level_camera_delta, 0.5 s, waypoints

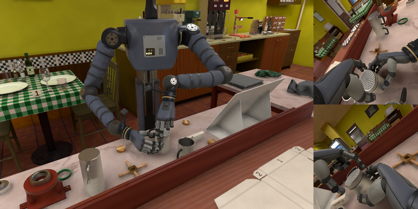R 5 552 803, 96 21 17, 18 0 -98, 56, tips 15 11 124, 21 83 125, 4 82 125, -13 79 122, -28 78 110. L 21 504 805, 0 100 2, 23 -2 97, 75, tips 15 -2 124, 24 -91 125, 6 -92 125, -10 -40 66, -22 -39 59. Base. Camera 611, 0 42 91, 100 1 0

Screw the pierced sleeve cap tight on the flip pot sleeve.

R500500504501522499486t502527495i500484498m500492499r500497500l500501500 L500500500500403498470t500488500i500514500m500512500r500500500l501500500 B500500500
